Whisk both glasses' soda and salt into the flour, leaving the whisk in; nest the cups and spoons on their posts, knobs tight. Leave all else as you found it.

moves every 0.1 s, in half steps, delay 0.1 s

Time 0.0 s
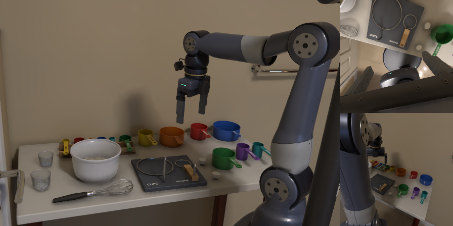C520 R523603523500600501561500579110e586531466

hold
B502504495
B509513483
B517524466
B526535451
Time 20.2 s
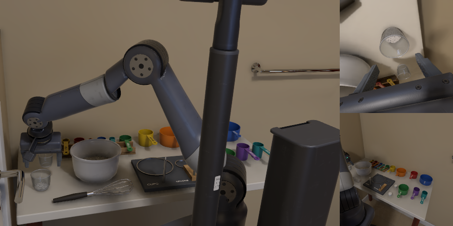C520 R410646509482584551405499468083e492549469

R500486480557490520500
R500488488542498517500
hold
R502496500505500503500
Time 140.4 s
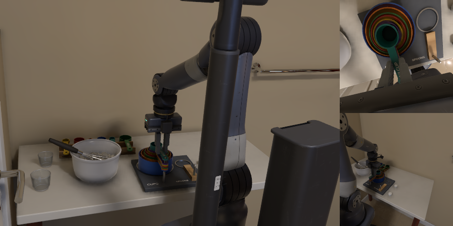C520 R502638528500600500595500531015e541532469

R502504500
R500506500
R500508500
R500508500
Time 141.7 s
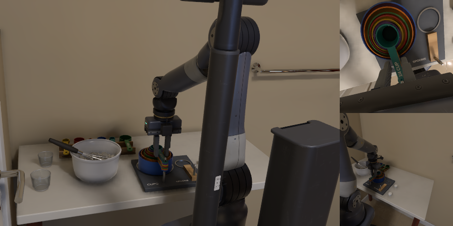C520 R502640528500600501595500531025e540532470

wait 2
R502488500
R499478506500500500509
R479476532
R458482565
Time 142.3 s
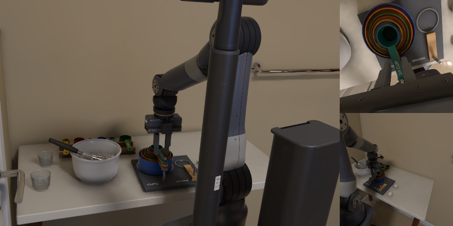C520 R502638529500600501595500531025e541532469

R442496596498502500500
R435510611500504500500
R429524616
R430530612502502500500
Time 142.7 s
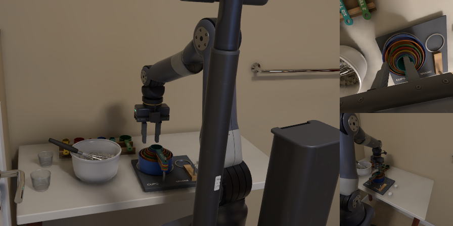C520 R490637547500600500596500529034e530535485

R430534612
R433534611502504500500
R445528591
R460520567
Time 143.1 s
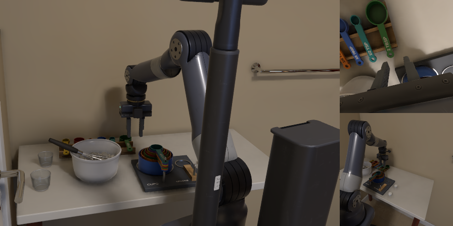C520 R474645574501600500596499527034e514551511

R481510535502500502500
hold
hold
R500498498
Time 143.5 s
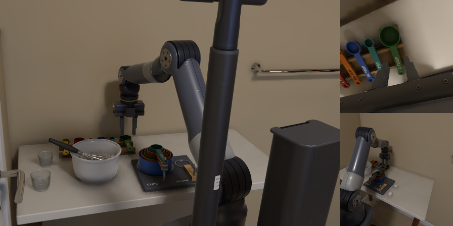C520 R470647580500600500596500527034e512555514

R500498500
hold
R502512498500500500496
R503536495500502500500
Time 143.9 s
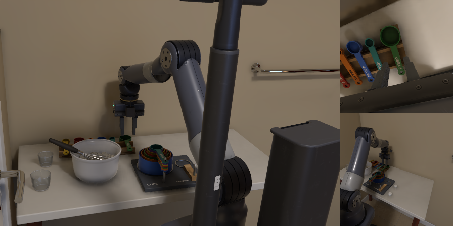C520 R470647581500600501596500527033e512555514

R501548494
R501542496
R502526498
R502510498
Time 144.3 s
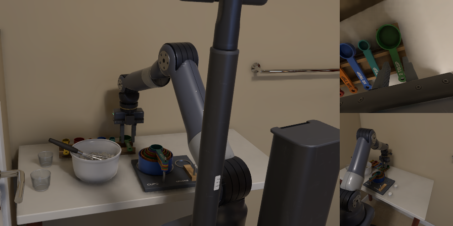C520 R470656580500600500597500526030e510557517

hold
hold
R502498498500500500479
hold
hold
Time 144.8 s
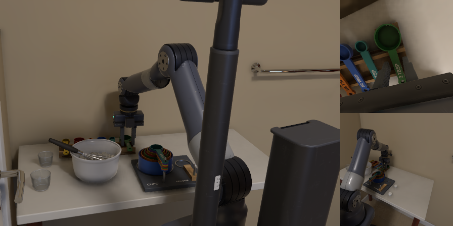C520 R470657580500600500597500526025e510557517

hold
hold
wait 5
R502496498
hold
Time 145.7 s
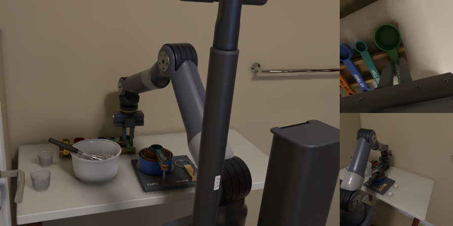C520 R470657580500600500597500526015e510557516

hold
hold
R500480498
R505460495
R529444479
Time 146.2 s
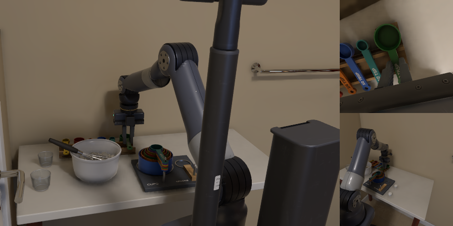C520 R470653579500600500597500526015e511556515

R555438458
R577436440500498500500
R592442431
R599452426498498500500
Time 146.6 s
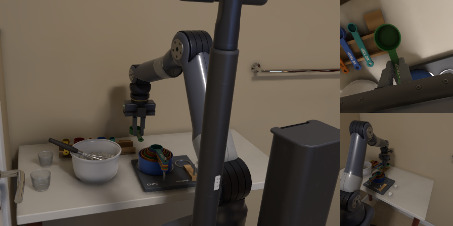C520 R485640568500600501596500527015e523543501

R601464423498498500500
R604484419
R604500419500498498500
R607510418498496498500
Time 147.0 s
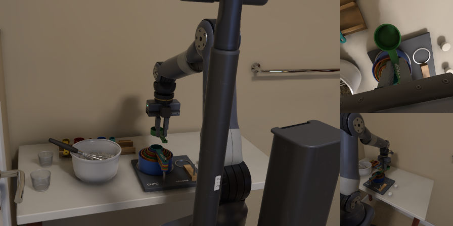C520 R507635552500600501596500528015e536534483

R604514421
R586522436500498500500
R563530452
R534530472
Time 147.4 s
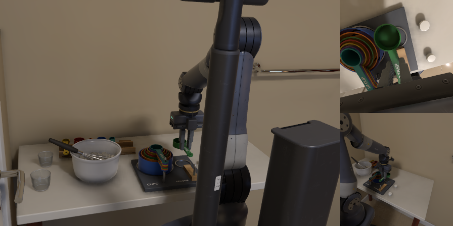C520 R526640537499600501595500530015e543532470

R512524490
R502514500
hold
hold
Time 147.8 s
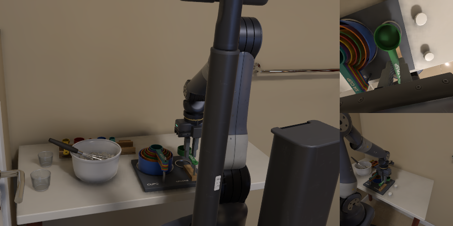C520 R527643536500600501595500530015e543532471

hold
hold
hold
R500500502
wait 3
R502500500
R504500503498500500500
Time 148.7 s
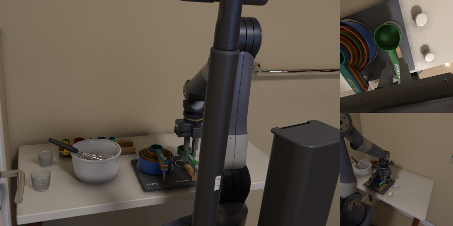C520 R527644537500600501595500530015e543532471

R504504503
R502508500
R500508500
R500506500
